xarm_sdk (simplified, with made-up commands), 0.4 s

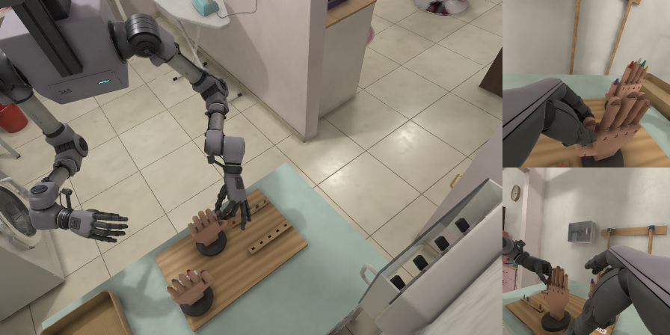R 435 -11 227, -2 79 -61, 67 46 58, 96, tips 15 -12 123, 26 105 124, 5 106 125, -16 106 122, -40 102 103. L 473 296 157, 25 -67 -70, -94 -35 0, 14, tips 13 -32 126, 22 -60 127, 5 -61 128, -19 -133 108, -44 -122 85. Base. Camera 1010 366 1082, -59 7 -80, 26 96 -11
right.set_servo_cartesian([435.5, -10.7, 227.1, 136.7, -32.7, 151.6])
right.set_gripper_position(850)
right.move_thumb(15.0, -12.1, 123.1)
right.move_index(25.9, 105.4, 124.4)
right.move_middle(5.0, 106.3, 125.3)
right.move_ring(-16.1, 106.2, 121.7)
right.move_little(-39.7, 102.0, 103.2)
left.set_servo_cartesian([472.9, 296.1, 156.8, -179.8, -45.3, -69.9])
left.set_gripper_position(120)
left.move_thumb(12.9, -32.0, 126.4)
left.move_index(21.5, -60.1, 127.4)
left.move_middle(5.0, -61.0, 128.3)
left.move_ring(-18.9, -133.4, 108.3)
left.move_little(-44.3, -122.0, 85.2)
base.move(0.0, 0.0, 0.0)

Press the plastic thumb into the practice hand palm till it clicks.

left.set_servo_cartesian([471.6, 295.1, 155.2, -178.6, -41.7, -72.6])
left.set_gripper_position(0)
left.move_thumb(16.3, -61.8, 116.1)
left.move_index(20.6, -47.4, 123.4)
left.move_middle(5.0, -44.2, 120.7)
left.move_ring(-19.0, -133.4, 108.7)
left.move_little(-44.6, -122.4, 85.0)
